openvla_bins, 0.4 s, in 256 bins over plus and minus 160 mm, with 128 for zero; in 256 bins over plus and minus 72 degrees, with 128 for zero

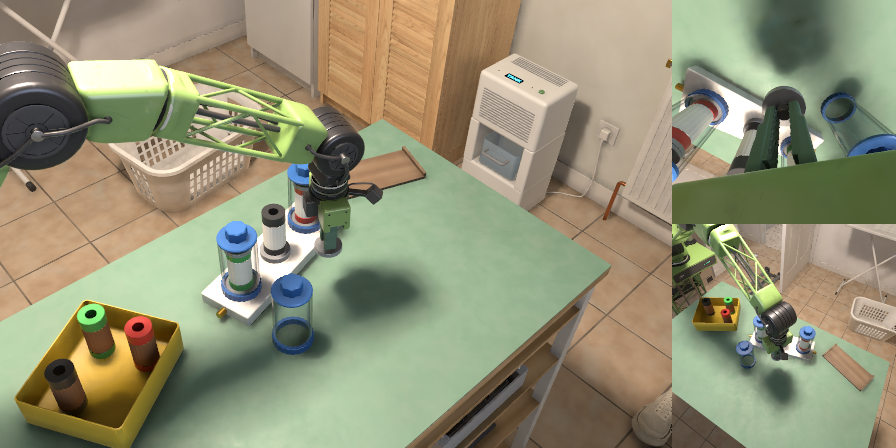R -15 38 1306, -3 72 70, 27 68 -69, 14. Base. Camera 1054, 3 -72 -69

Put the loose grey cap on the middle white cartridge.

83 83 122 128 123 124 1 128 128 128
